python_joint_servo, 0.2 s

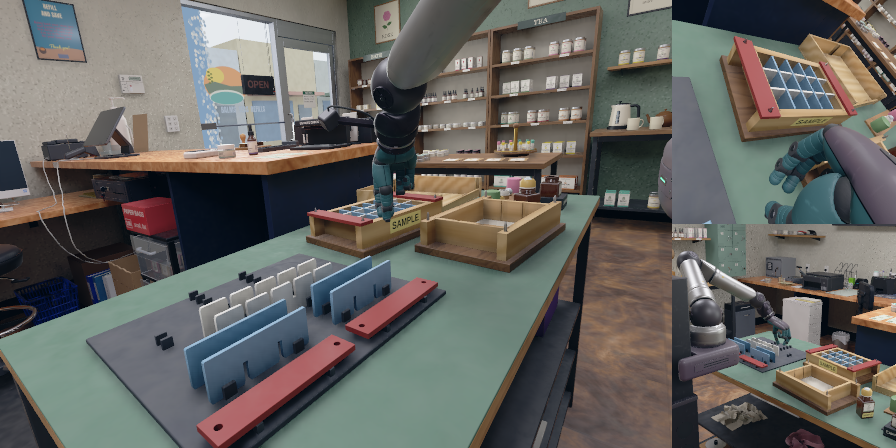R joints -68 63 -65 108 37 29 50, 528 61 133, 1 -1 -100, 59 -81 1, 14, tips 15 32 125, 24 61 126, 6 61 125, -10 41 66, -21 39 60. Torso joints 757. Base. Camera 178 621 291, 62 -74 -26, -78 -63 -8
arm.servo_j([-1.183, 1.098, -1.141, 1.884, 0.640, 0.510, 0.865])
arm.gripper.move(0.014)
arm.move_thumb(0.015, 0.032, 0.125)
arm.move_index(0.024, 0.061, 0.126)
arm.move_middle(0.006, 0.061, 0.125)
arm.move_ring(-0.010, 0.041, 0.066)
arm.move_little(-0.021, 0.039, 0.060)
torso.move(0.757)
base.move(0.000, 0.000, 0.000)

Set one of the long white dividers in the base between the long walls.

arm.servo_j([-1.185, 1.065, -1.071, 1.809, 0.629, 0.449, 0.740])
torso.move(0.758)
